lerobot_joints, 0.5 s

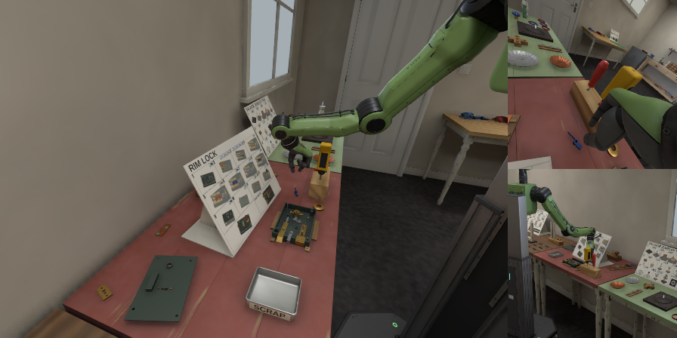R joints 19 24 62 -113 150, 381 -436 119, 3 -10 -99, -96 -30 0, 6, tips 15 31 124, 15 62 126, 7 43 75, -10 40 66. Torso joints 874. Base. Camera 598 412 550, -5 -89 -45, -100 3 3
{"j1.pos": 18.9, "j2.pos": 23.9, "j3.pos": 61.8, "j4.pos": -112.8, "j5.pos": 150.4, "grip.pos": 6, "thumb_x.pos": 14.8, "thumb_y.pos": 31.4, "thumb_z.pos": 124.3, "index_x.pos": 15.3, "index_y.pos": 61.8, "index_z.pos": 125.6, "middle_x.pos": 6.6, "middle_y.pos": 43.4, "middle_z.pos": 74.7, "ring_x.pos": -9.8, "ring_y.pos": 39.9, "ring_z.pos": 65.6, "t1.pos": 874.4, "forward.pos": 0.0, "left.pos": 0.0, "turn_left.pos": 0.0}

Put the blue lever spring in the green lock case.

{"j1.pos": 19.0, "j2.pos": 23.9, "j3.pos": 61.7, "j4.pos": -112.8, "j5.pos": 150.4, "grip.pos": 7, "thumb_x.pos": 15.0, "thumb_y.pos": 31.7, "thumb_z.pos": 124.4, "index_x.pos": 15.1, "index_y.pos": 62.2, "index_z.pos": 125.6, "middle_x.pos": 6.5, "middle_y.pos": 43.4, "middle_z.pos": 74.9, "ring_x.pos": -9.8, "ring_y.pos": 39.9, "ring_z.pos": 65.7, "t1.pos": 874.4, "forward.pos": 94.9, "left.pos": -8.8, "turn_left.pos": -10.8}
